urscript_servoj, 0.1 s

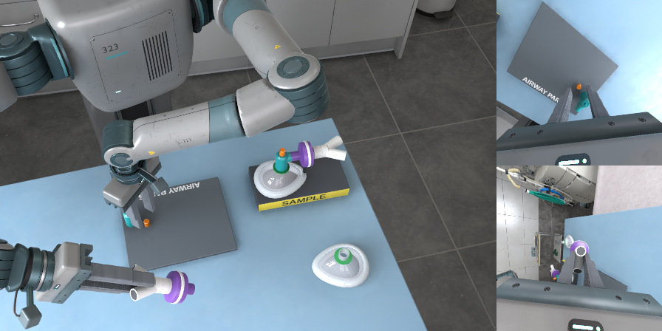R joints 102 65 -95 110 -54 46 -127, 615 -207 212, 28 77 -58, -20 -54 -82, 21. L joints 103 -3 -99 112 99 -76 -36, 390 -136 56, 0 0 -100, 51 -86 0, 37. Torso joints 674. Camera 1058 -241 1145, -50 28 -82, 49 87 0
servoj([1.7766, 1.1369, -1.6582, 1.9147, -0.9466, 0.7945, -2.2129]) # right
rq_move(214) # right
servoj([1.8020, -0.0604, -1.7279, 1.9535, 1.7233, -1.3259, -0.6240]) # left
rq_move(181) # left
set_torso([0.674])

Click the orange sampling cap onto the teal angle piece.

servoj([1.7767, 1.1347, -1.6593, 1.9183, -0.9502, 0.7901, -2.2075]) # right
rq_move(255) # right
servoj([1.8020, -0.0561, -1.7282, 1.9574, 1.7227, -1.3256, -0.6246]) # left
